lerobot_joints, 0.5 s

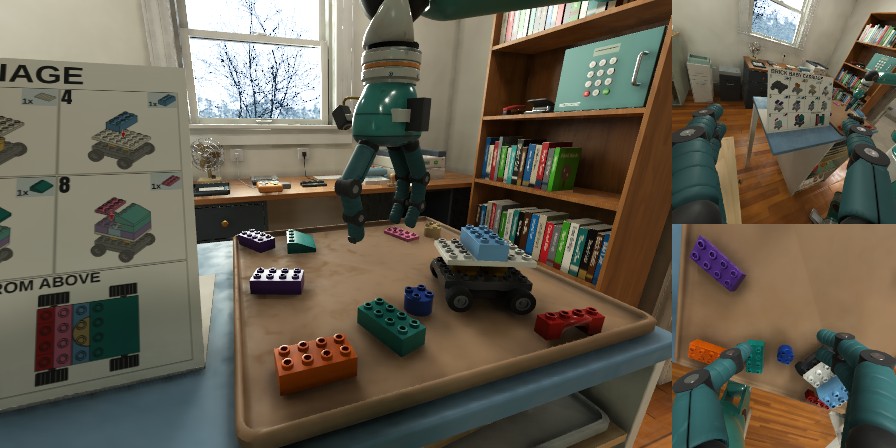R joints 75 93 -65 120 -82 82 -44, 378 -351 980, 1 0 -100, -2 -100 0, 72, tips 0 -45 145, 12 44 147, -12 44 146. L joints 19 63 43 88 -59 88 -121, 422 455 1198, 58 -79 -19, -76 -61 22, 126, tips 0 75 145, 12 -74 147, -12 -74 147. Torso joints 481. Base. Head -45 17. Camera 174 -66 1081, 67 -68 -29, -71 -70 0
{"right_j1.pos": 75.1, "right_j2.pos": 93.3, "right_j3.pos": -65.2, "right_j4.pos": 119.5, "right_j5.pos": -82.2, "right_j6.pos": 82.2, "right_j7.pos": -44.5, "right_grip.pos": 57, "right_thumb_x.pos": 0.0, "right_thumb_y.pos": -45.0, "right_thumb_z.pos": 145.1, "right_index_x.pos": 11.5, "right_index_y.pos": 43.7, "right_index_z.pos": 146.5, "right_middle_x.pos": -11.5, "right_middle_y.pos": 43.7, "right_middle_z.pos": 146.3, "left_j1.pos": 18.5, "left_j2.pos": 62.7, "left_j3.pos": 42.6, "left_j4.pos": 88.3, "left_j5.pos": -58.8, "left_j6.pos": 88.1, "left_j7.pos": -121.3, "left_grip.pos": 100, "left_thumb_x.pos": 0.0, "left_thumb_y.pos": 75.1, "left_thumb_z.pos": 145.4, "left_index_x.pos": 11.5, "left_index_y.pos": -74.1, "left_index_z.pos": 146.5, "left_middle_x.pos": -11.5, "left_middle_y.pos": -74.1, "left_middle_z.pos": 146.5, "t1.pos": 480.6, "forward.pos": 0.0, "left.pos": 0.0, "turn_left.pos": 0.0, "pan.pos": -45.3, "tilt.pos": 17.0}

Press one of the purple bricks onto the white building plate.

{"right_j1.pos": 77.1, "right_j2.pos": 81.1, "right_j3.pos": -66.4, "right_j4.pos": 111.7, "right_j5.pos": -86.1, "right_j6.pos": 84.1, "right_j7.pos": -18.9, "right_grip.pos": 57, "right_thumb_x.pos": 0.0, "right_thumb_y.pos": -45.3, "right_thumb_z.pos": 145.1, "right_index_x.pos": 11.5, "right_index_y.pos": 44.1, "right_index_z.pos": 146.5, "right_middle_x.pos": -11.5, "right_middle_y.pos": 44.1, "right_middle_z.pos": 146.3, "left_j1.pos": 18.5, "left_j2.pos": 62.6, "left_j3.pos": 42.6, "left_j4.pos": 88.2, "left_j5.pos": -58.8, "left_j6.pos": 88.1, "left_j7.pos": -121.4, "left_grip.pos": 100, "left_thumb_x.pos": 0.0, "left_thumb_y.pos": 75.2, "left_thumb_z.pos": 145.4, "left_index_x.pos": 11.5, "left_index_y.pos": -74.1, "left_index_z.pos": 146.5, "left_middle_x.pos": -11.5, "left_middle_y.pos": -74.1, "left_middle_z.pos": 146.5, "t1.pos": 480.7, "forward.pos": 0.0, "left.pos": 0.0, "turn_left.pos": 0.0, "pan.pos": -45.3, "tilt.pos": 17.0}
